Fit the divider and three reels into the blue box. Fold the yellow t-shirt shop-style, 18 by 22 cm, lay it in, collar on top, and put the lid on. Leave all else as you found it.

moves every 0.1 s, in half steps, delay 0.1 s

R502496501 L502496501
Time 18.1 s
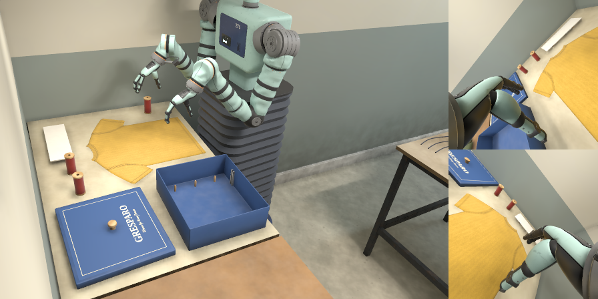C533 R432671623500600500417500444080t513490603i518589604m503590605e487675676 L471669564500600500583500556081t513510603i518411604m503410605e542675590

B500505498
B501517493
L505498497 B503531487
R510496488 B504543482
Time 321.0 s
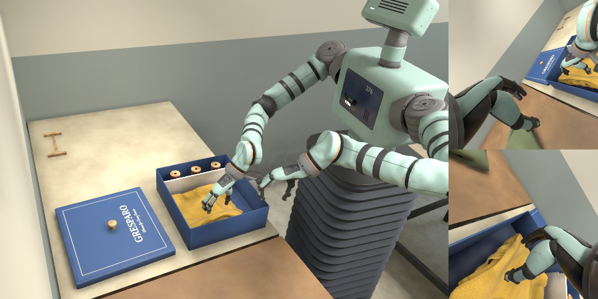C533 R512703484492599506421498439061t512502605i518576606m504576605e549653569 L547657446486599498598514514049t512491605i518430605m503430605e631602401

R492466504499498497500
R488464505499500497500
R484462503497498497500
R477458506497498497500
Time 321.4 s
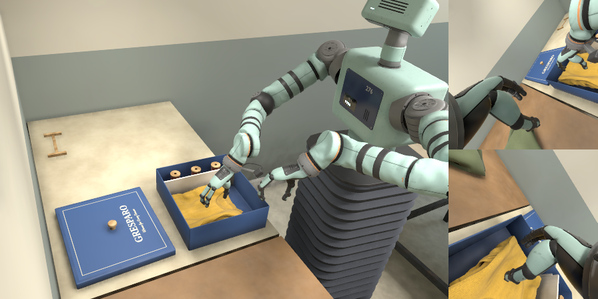C533 R509696484494600505421498438061t512502605i518576606m504576605e547651570 L547657446486599498598514514049t512491605i518430605m503430605e631602401

R471460506
R465462506497498497500
R458466506
R452468506497498497500
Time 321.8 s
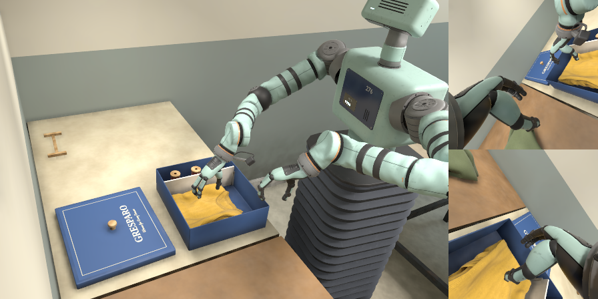C533 R502688485496600503422499437061t512502605i518576606m504576605e544646570 L547657446486599498598514514049t512491605i518430605m503430605e631602401

R448472507
R448476507497500497500
R448480507
R450484505498498499500
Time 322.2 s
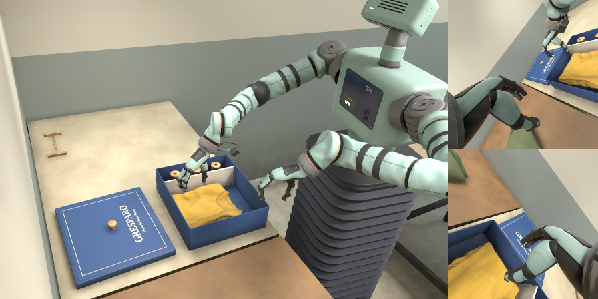C533 R492684486499600501423500437061t512502605i518576606m504576605e541640568 L547657446486599498598514514049t512491605i518430605m503430605e631602401

R456488505498498499500
R463490505498500499500
R480492504
hold
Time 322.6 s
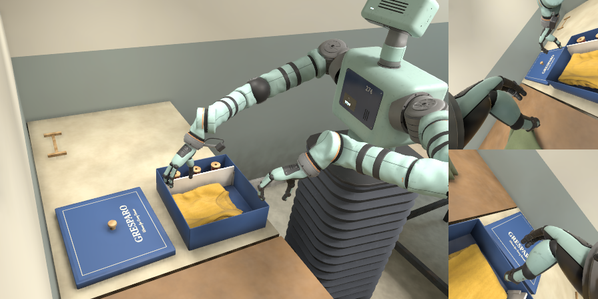C533 R481681486500600500423500436061t512502605i518576606m504576605e540635563 L547657446486599498598514514049t512491605i518430605m503430605e631602401

R501498504
hold
hold
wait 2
R502496507 B500499502
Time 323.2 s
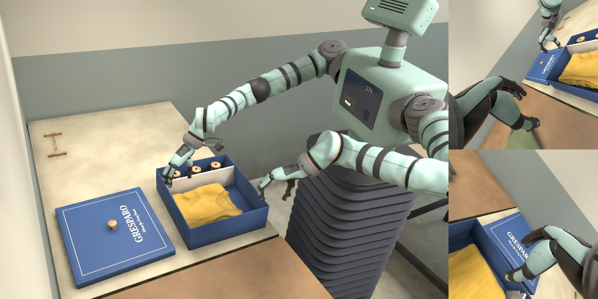C533 R480681487500600500423500436061t512502605i518576606m504576605e540635563 L547657446486599498598514514049t512491605i518430605m503430605e631602401

R501496509 B501499504
R502496513498502499500 B501499505
R502496513 B501498506
R502496515500502500500 B502498507
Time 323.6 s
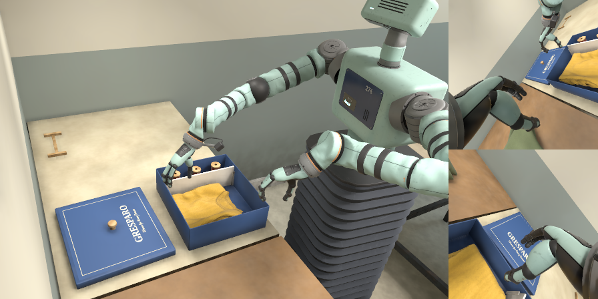C533 R480681487500600500423500436061t512502605i518576606m504576605e539635564 L547657445486599498598514515049t512491605i518430605m503430605e632602401

R500498519500504500500 B502498508
R500498521500504500500 B502497509
R502496521500504500500 B502496511
R501496525500506500500 B503496512
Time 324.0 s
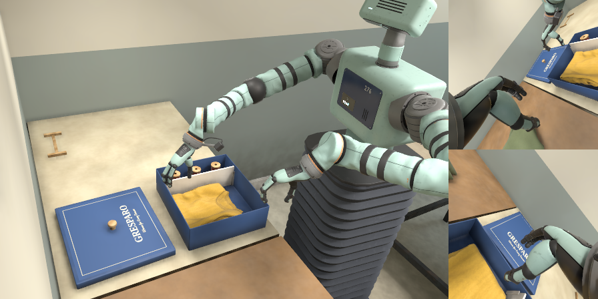C533 R480681487500600500423500436061t512502605i518576606m504576605e536637566 L548657444486599498598514517049t512491605i518430605m503430605e634602402

R501498530500506500500 B503496513
R502498528500506500500e493500523 B503496515
R501496530500506500500 B503496516
R501496532500506500500 B504495516
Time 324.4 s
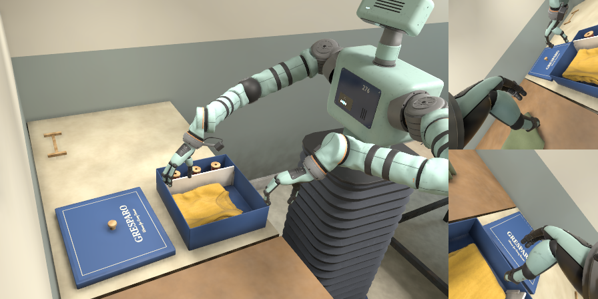C533 R480681487500600500423500436061t512502605i518576606m504576605e532638569 L550657442486599497597514521049t512491605i518430605m503430605e638602404

R500498534500506500500 B504495517
R499498535500508500500 B504495518
R501496536501508498500 B504494519
R501496538501508498500 B504494520
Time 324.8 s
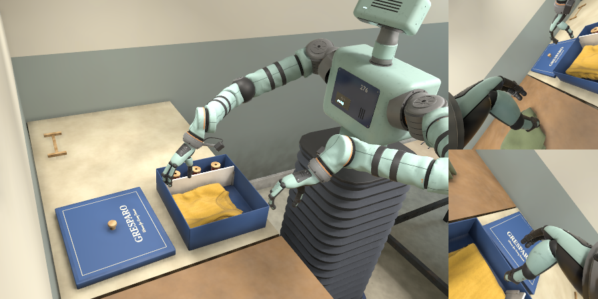C533 R480681487499600500423499436061t512502605i518576606m504576605e527639571 L553657439486599497596514526049t512491605i518430605m503430605e642602405

R500498540500508500500 B504494521
R500498540500508500500 B505494521
R500496540500510500500 B505494522
R500498542500510500500 B505494523
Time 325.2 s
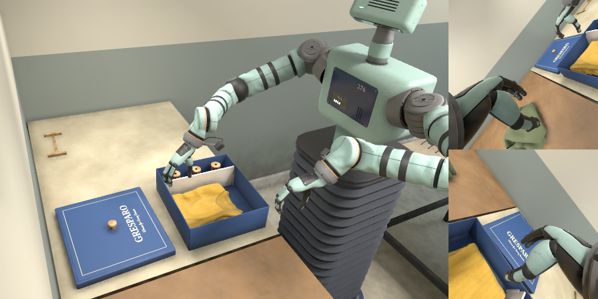C533 R480681487500600500423500436061t512502605i518576606m504576605e521641574 L556657436487599496594514531049t512491605i518430605m503430605e648602408

R500498542500508500500 B505493523
R499496544500508500500 B505493523
R500498546501510498500 B505493523
R501498544501510498500 B505493524
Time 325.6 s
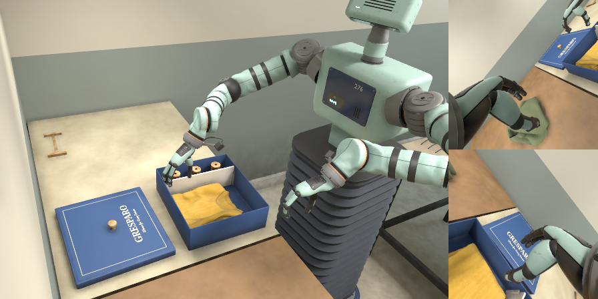C533 R480681487499600500423499436061t512502605i518576606m504576605e515643576 L561657432487599495591514539049t512491605i518430605m503430605e654602411

R501498544500510500500 B505493524
R501496544500510500500 B506493524
R501498544502510501500 B506493524
R499498544502510501500 B505493524
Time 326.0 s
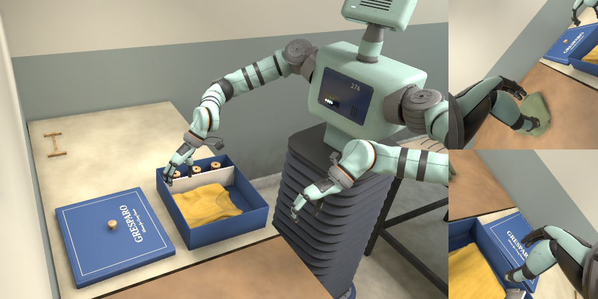C533 R481681488500600499423499436061t512502605i518576606m504576605e508644577 L565657429487599494588514546049t512491605i518430605m503430605e660602415

R499498544500510500500 B505493524
R501498544501510498500 B505493524
R501496544501510498500 B505493524
R502496542500508500500 B505493523
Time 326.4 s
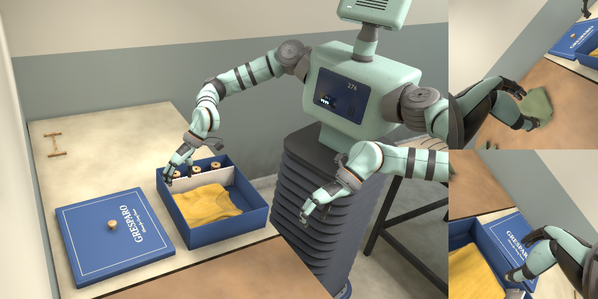C533 R480681488500600500423500437061t512502605i518576606m504576605e501644578 L570657426488599493584514552049t512491605i518430605m503430605e665602419

R500498542500508500500 B505493523
R500498542500510500500 B505494522
R500498540502510501500 B505494522
R501498538502508501500 B505494521
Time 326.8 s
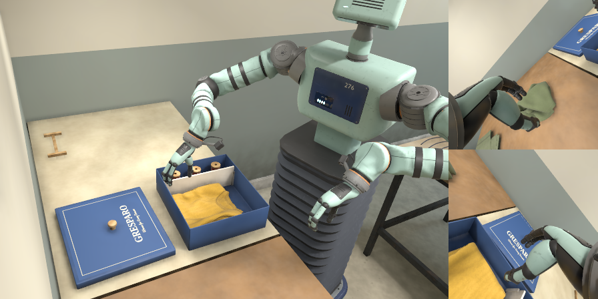C533 R480681488500600499423499437061t512502605i518576606m504576605e495644578 L575657424488599492580514558049t512491605i518430605m503430605e670602424

R501498538501508498500e496490528 B504494520
R501496536501508498500 B504494520
R499496535500508500500 B504494519
R498498533500508500500 B504495518
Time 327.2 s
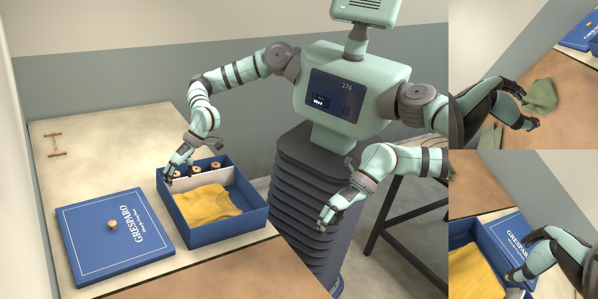C533 R480681488500600500423500437061t512502605i518576606m504576605e489643578 L579657422489599491576514563049t512491605i518430605m503430605e674602428

R501498532500506500500 B504495517
R502496528500506500500 B504495516
R500498527502506501500 B503496515
R501498525502506501500 B503496514
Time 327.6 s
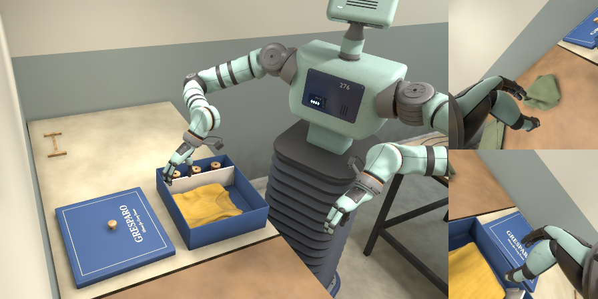C533 R480681488500600499423500437061t512502605i518576606m504576605e484642577 L583657421490599491573514567049t512491605i518430605m503430605e678602432

R502498526500506500500 B503496513
R501498523500504500500 B502496512
R500496519500504500500 B502497511
R500496519500504500500 B502497509
